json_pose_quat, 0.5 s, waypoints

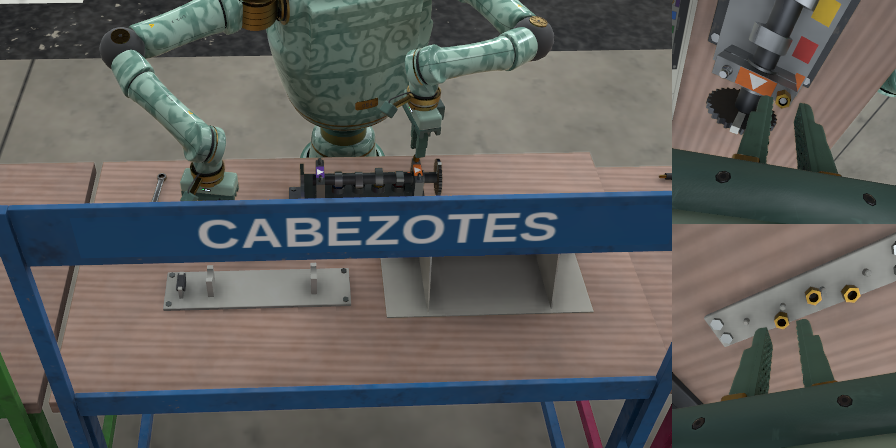R 383 -447 53, -1 0 -100, -47 -88 0, 23. L 437 1 166, -1 0 -100, -100 9 1, 21. Base. Camera 1720 -679 1359, -66 25 -70, 35 94 1
{"right": {"position": [0.383, -0.447, 0.053], "rotation": [0.000, -0.970, 0.243, 0.008], "gripper": 0.023}, "left": {"position": [0.437, 0.001, 0.166], "rotation": [0.002, 0.675, -0.738, -0.002], "gripper": 0.021}, "base": [0.000, 0.000, 0.000]}

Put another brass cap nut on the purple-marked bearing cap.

{"right": {"position": [0.383, -0.445, 0.020], "rotation": [0.000, -0.977, 0.213, 0.008]}}
